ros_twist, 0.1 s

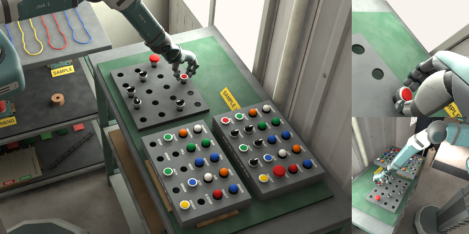R 726 17 63, 0 0 -100, 100 0 0, 29, tips 15 24 124, 21 68 126, 4 69 126. Camera -113 -1072 1276, 41 56 -72, 82 -58 2

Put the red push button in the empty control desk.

twist: {linear: {x: 0.000, y: 0.000, z: 0.000}, angular: {x: 0.00, y: 0.00, z: 0.00}}
gripper: {position: 0.020}
thumb: {thumb_x: 0.000, thumb_y: 0.011, thumb_z: 0.000}
index: {index_x: 0.000, index_y: -0.014, index_z: 0.000}
middle: {middle_x: 0.000, middle_y: -0.014, middle_z: 0.000}
